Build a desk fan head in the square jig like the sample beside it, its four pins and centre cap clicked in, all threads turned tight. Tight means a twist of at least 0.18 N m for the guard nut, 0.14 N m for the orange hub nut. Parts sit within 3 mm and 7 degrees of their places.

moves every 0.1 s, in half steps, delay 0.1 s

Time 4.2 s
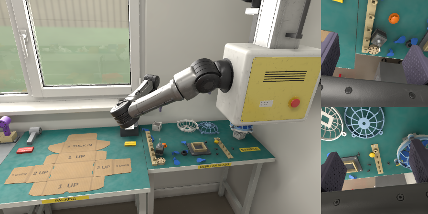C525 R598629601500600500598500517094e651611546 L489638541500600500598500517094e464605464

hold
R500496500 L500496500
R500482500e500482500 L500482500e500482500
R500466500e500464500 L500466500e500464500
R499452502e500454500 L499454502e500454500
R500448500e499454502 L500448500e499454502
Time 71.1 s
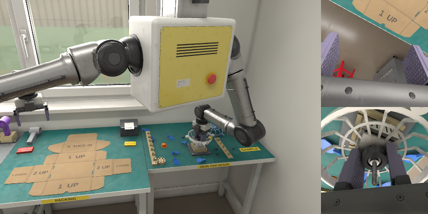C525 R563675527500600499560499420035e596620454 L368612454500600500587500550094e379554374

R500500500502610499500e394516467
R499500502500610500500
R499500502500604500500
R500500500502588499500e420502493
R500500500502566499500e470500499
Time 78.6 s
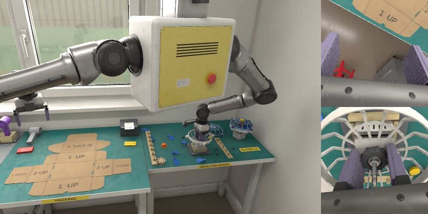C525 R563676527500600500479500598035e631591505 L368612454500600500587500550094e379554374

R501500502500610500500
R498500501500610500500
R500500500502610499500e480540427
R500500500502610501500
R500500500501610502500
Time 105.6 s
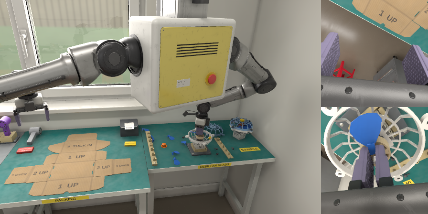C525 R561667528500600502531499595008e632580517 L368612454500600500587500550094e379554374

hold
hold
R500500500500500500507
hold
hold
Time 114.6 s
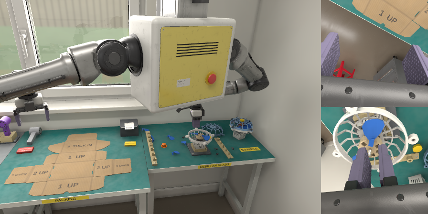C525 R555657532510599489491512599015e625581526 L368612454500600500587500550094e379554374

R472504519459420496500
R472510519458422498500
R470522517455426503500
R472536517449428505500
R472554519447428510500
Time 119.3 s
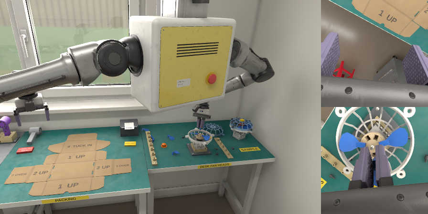C525 R563658529485592464412504548008e632568528 L369612454500600500587500550094e379554374

R502520499
R500508500
R502502499500500500500
R500500500
R500502500
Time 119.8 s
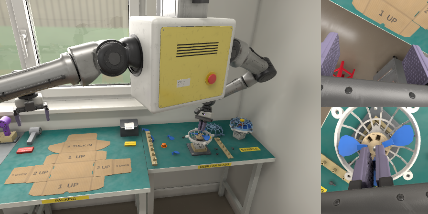C525 R563661529481592465414502551008e633568526 L368612454500600500587500550094e379554374

R500512500501500504500
R500524500504500505500
R500524500
R500520500
hold
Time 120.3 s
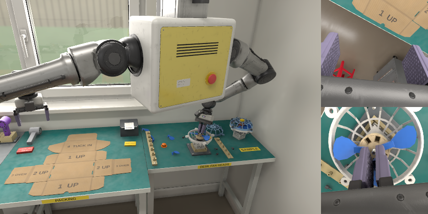C525 R563665529479592466414499551008e633570525 L368612454500600500587500550094e379554374

hold
hold
hold
R500500500500500500507
hold
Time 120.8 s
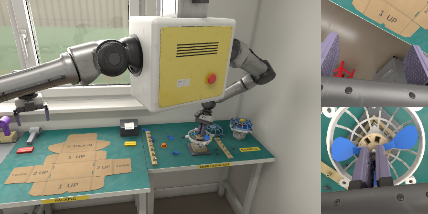C525 R563666529479592466414499551008e632570525 L368612454500600500587500550094e379554374

hold
hold
hold
hold
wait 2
R498478501500502500500
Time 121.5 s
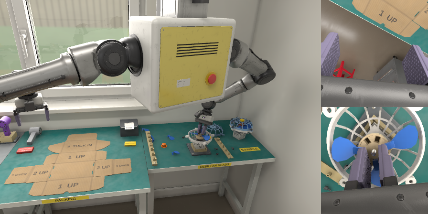C525 R563666529479592466414499551015e632570525 L368612454500600500587500550094e379554374

R496456499497510497500
R486450496487538485500
R472458490477566473500
R464476486476578468500
R464492486475582466500
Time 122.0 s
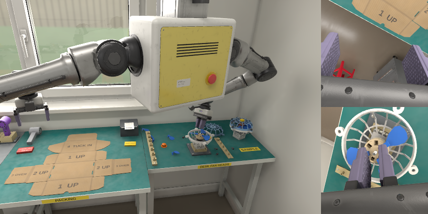C525 R559656527479591464438516577015e634567526 L368612454500600500587500550094e379554374

R464498486474584464500
R465500488474582462500
R465500488474580462500
R465500488473582460500
R465500488475582459500
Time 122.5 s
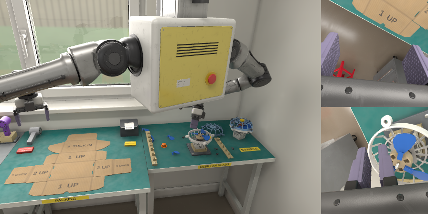C525 R550655524480588458517546587015e629575526 L368612454500600500587500550094e379554374

R464500486477580459500
R464500486477580457500
R465502488474580456500
R465508488474578456500
R467516487476578455500
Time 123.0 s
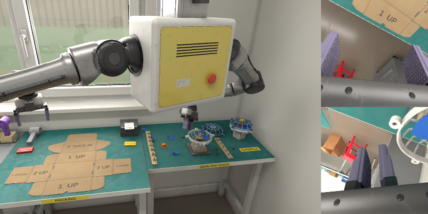C525 R540656520481585452585539535015e623584526 L368612454500600500587500550094e379554374

R467526487477578453500
R464534486477576451500e462542493
R464546486477576451500
R465556488477576451500
R467560487479572450500
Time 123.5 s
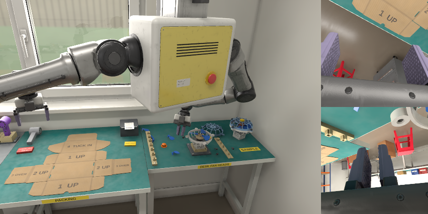C525 R530665517482582446592495462015e613596523 L368612454500600500587500550094e379554374

R469556488482566453500
R477542492485550465500
R486526494491532478500
R495512497497516489500
R499504498
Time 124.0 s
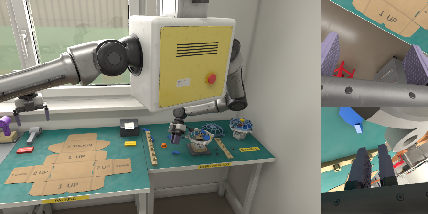C525 R524677514483580443559461429015e603606518 L368612454500600500587500550094e379554374

R500500500
hold
R498504501
R494518500
R487536498
R484546496
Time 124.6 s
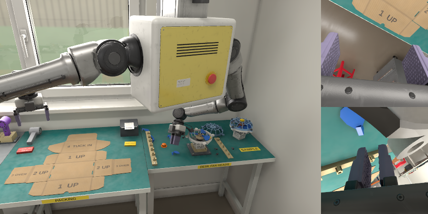C525 R523679514483580443558461428015e602607518 L368612454500600500587500550094e379554374

R486544494
R489534491
R495524489500502500500
R498514492
R499504498500500500500
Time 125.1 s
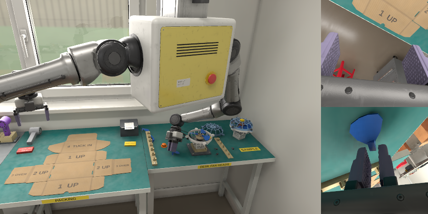C525 R520689512483580442558461428015e595612515 L368612454500600500587500550094e379554374

R500500500
R500500500500500500492
hold
hold
hold
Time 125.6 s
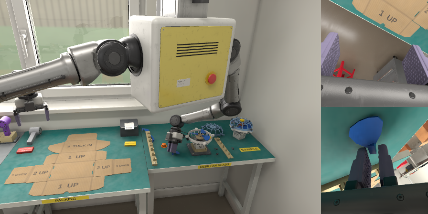C525 R520689512482580442558461428015e595612515 L368612454500600500587500550094e379554374

hold
hold
R500500500500500500497
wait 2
R500476500
R500450500
R501422502
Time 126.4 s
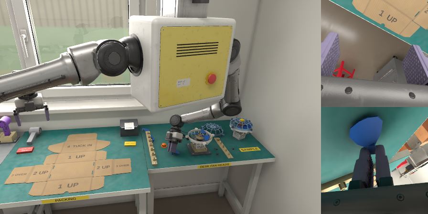C525 R520688512482580442558461428008e596611515 L368612454500600500587500550094e379554374

R502400501e540466528
R507388504502502499500
R521388508505506496500
R551408518517514493500
R581436528526522490500
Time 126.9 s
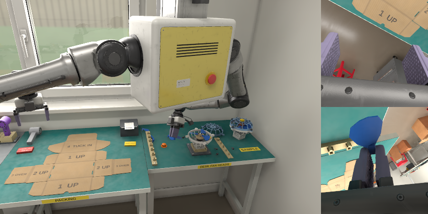C525 R522661513482582445556462426008e607602521 L368612454500600500587500550094e379554374

R603468536532528488500
R612492539534532490500
R615502541538534493500
R611504542536534495500
R590518534530526497500
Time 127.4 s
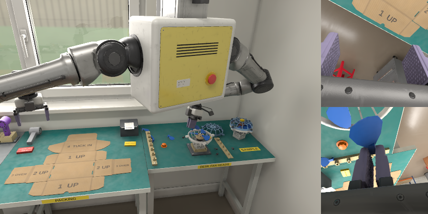C525 R549653522480595478530484406008e633577519 L368612454500600500587500550094e379554374

R564534525522520497500
R533542511
R512538505
R501522502502500499500
R499508498
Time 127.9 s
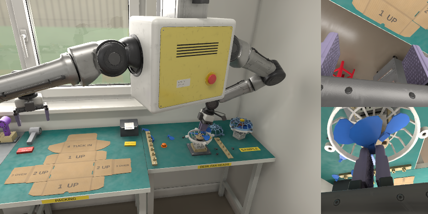C525 R564661528480598497515500401008e639569516 L368612454500600500587500550094e379554374

R499502498500500500500
R500500500
hold
hold
hold
R500508500502500499500
